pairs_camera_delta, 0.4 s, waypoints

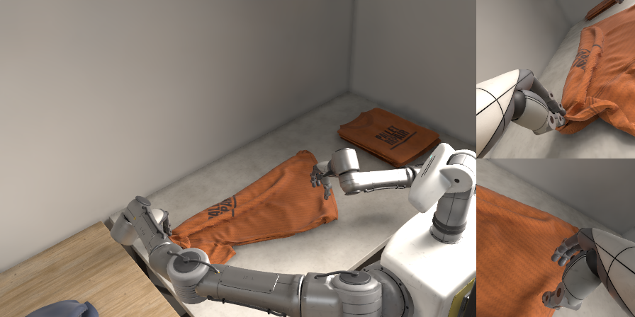R 295 112 1698, 4 79 62, -31 -58 76, 57, tips 13 14 134, 25 87 135, 7 87 135, -11 88 132. L -243 254 1605, 17 62 77, -32 77 -55, 0, tips 17 -43 135, 26 -55 136, 7 -51 135, -11 -51 131. Base. Camera 1195, -8 -80 -60

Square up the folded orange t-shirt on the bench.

R: position x=+0 y=+28 z=-19 rotation rx=-0.3 ry=+3.0 rz=-0.8 grip=+1 thumb thumb_x=+0 thumb_y=+0 thumb_z=+0 index index_x=+0 index_y=+1 index_z=+0 middle middle_x=+0 middle_y=+0 middle_z=+0 ring ring_x=+0 ring_y=+0 ring_z=-1 | L: position x=+0 y=+0 z=+0 thumb thumb_x=+6 thumb_y=-40 thumb_z=-22 index index_x=-7 index_y=+24 index_z=-13 middle middle_x=-2 middle_y=+10 middle_z=-7 ring ring_x=+0 ring_y=+0 ring_z=+0 | base forward=+0 left=+0 turn_left=+0.0
